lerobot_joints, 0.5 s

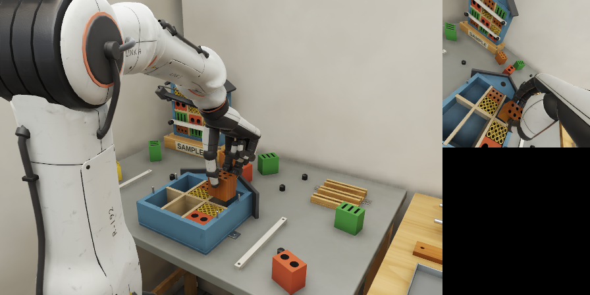R joints -31 -7 117 -27 49 16, 492 249 957, -12 -2 -99, 97 20 -12, 35, tips 21 37 176, 33 94 177, 9 93 178, -15 61 79, -31 59 73. Torso joints 392. Base. Camera -73 -354 1384, 63 67 -39, 73 -69 -2
{"j1.pos": -31.5, "j2.pos": -6.9, "j3.pos": 117.2, "j4.pos": -27.4, "j5.pos": 48.9, "j6.pos": 15.8, "grip.pos": 26, "thumb_x.pos": 21.2, "thumb_y.pos": 37.1, "thumb_z.pos": 176.3, "index_x.pos": 33.1, "index_y.pos": 94.4, "index_z.pos": 177.4, "middle_x.pos": 8.5, "middle_y.pos": 93.1, "middle_z.pos": 178.0, "ring_x.pos": -14.6, "ring_y.pos": 60.8, "ring_z.pos": 79.4, "little_x.pos": -31.2, "little_y.pos": 59.5, "little_z.pos": 72.6, "t1.pos": 392.3, "forward.pos": 0.0, "left.pos": 0.0, "turn_left.pos": 0.0}

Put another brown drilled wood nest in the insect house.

{"j1.pos": -32.3, "j2.pos": -7.1, "j3.pos": 119.0, "j4.pos": -28.6, "j5.pos": 45.6, "j6.pos": 16.3, "grip.pos": 15, "thumb_x.pos": 22.4, "thumb_y.pos": 51.2, "thumb_z.pos": 173.1, "index_x.pos": 32.5, "index_y.pos": 88.7, "index_z.pos": 175.8, "middle_x.pos": 8.2, "middle_y.pos": 85.2, "middle_z.pos": 175.4, "ring_x.pos": -15.0, "ring_y.pos": 61.3, "ring_z.pos": 79.0, "little_x.pos": -30.3, "little_y.pos": 58.9, "little_z.pos": 72.9, "t1.pos": 392.4, "forward.pos": -0.2, "left.pos": -0.1, "turn_left.pos": 0.0}
